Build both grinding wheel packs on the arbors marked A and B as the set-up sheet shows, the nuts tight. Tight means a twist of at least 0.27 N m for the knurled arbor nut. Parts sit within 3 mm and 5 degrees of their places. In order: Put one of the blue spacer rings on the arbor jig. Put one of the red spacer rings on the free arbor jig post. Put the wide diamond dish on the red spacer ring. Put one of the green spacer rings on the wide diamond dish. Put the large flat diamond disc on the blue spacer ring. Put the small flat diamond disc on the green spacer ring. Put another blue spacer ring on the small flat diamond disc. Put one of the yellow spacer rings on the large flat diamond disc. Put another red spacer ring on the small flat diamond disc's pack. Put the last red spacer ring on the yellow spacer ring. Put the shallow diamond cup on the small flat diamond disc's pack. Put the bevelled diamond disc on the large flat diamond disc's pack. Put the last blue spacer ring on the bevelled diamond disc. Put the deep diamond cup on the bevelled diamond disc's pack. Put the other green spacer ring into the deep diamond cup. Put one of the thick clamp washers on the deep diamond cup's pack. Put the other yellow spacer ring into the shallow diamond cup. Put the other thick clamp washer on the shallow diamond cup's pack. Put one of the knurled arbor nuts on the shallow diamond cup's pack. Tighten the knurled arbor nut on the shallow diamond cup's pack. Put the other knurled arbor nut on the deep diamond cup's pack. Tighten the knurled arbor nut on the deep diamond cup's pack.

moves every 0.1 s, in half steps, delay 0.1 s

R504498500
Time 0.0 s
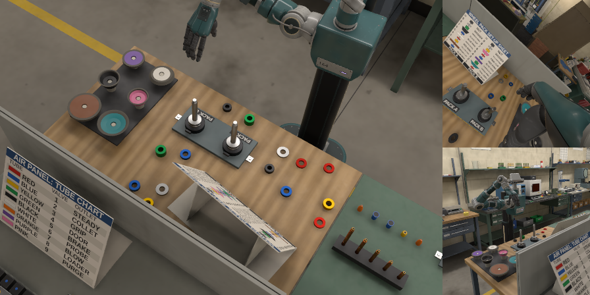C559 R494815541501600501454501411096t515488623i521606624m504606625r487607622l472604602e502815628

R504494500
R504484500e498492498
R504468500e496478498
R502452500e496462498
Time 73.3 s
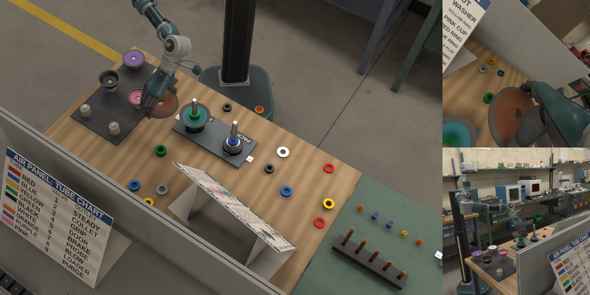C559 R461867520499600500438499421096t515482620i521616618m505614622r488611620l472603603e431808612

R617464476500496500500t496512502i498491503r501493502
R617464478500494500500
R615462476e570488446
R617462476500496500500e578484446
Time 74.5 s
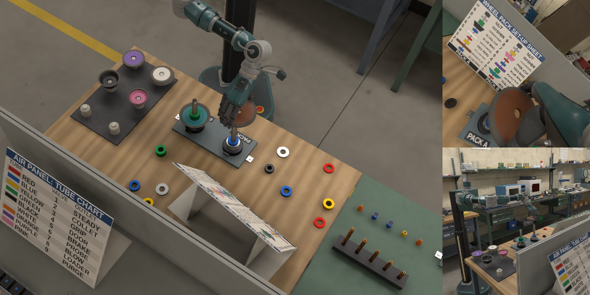C559 R525857504499600500445500416096t515482619i521616618m504614622r488611620l472604602e477805584

R504536502
R500514504t496511503i500491504m500488503r502492502
hold
hold
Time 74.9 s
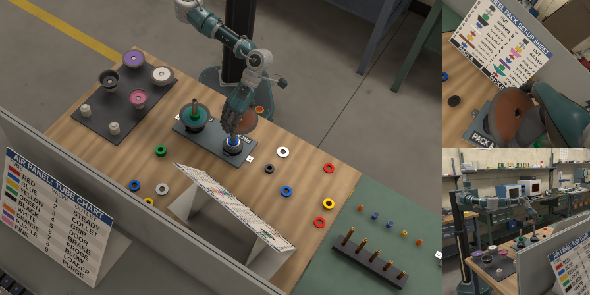C559 R526864504500600500445500416096t515481619i521615618m504614622r488610620l472604602e480809584

hold
R488504498i499493503m500490502r501494502
R476512495
R476518495
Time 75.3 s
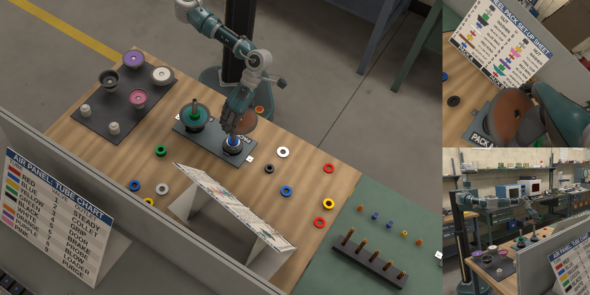C559 R525865503500600500445499416096t515480619i521615619m504613623r488610620l472604602e479810584

R490518498t497513503r501493502
R500518502500500500500
R502520504
R502520504
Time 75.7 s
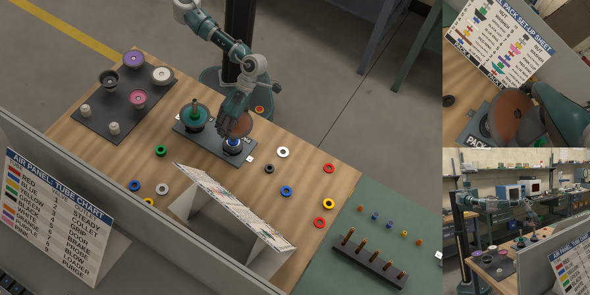C559 R522869502500600500445500416096t515481619i521615619m504614623r488610620l472605602e478812584

R500520502498500496500
R500518504492500490500
R498518504489500484500t498512503r502492502e470512511
R496524506483500475500
